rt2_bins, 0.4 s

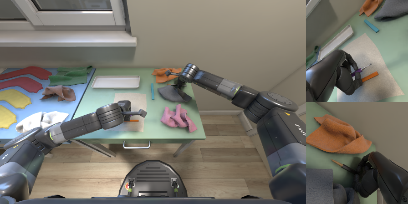R 641 -173 756, 0 0 -100, 99 -16 0, 1, tips 17 35 106, 19 56 108, 6 45 64, -10 42 58, -22 41 52. L 399 126 786, 0 -1 -100, -100 -5 0, 0, tips 18 -35 107, 19 -55 108, 7 -44 64, -10 -43 57, -22 -41 52. Base. Head 0 48. Camera 129 0 1291, 58 0 -82, 0 -100 0

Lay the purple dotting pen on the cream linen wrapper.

0 128 128 128 128 128 128 255 128 128 128 128 128 128 128 128 128 128 128 128 128 128 128 124 128 117 128 128 129 255 128 128 128 128 128 128 128 128 128 128 128 128 128 128 128 128 128 128 128 128
